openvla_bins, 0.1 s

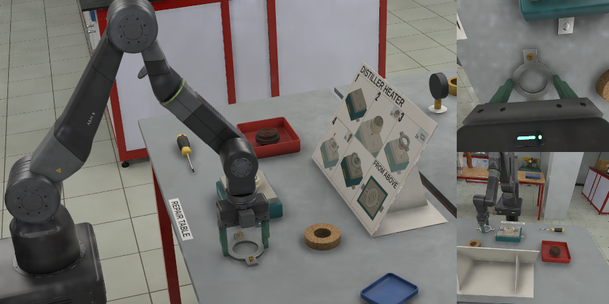R 39 216 1747, 7 89 46, 97 -17 18, 84. Base. Camera 1007, -7 -89 -46

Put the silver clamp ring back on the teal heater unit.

128 123 126 128 128 128 171 128 128 128
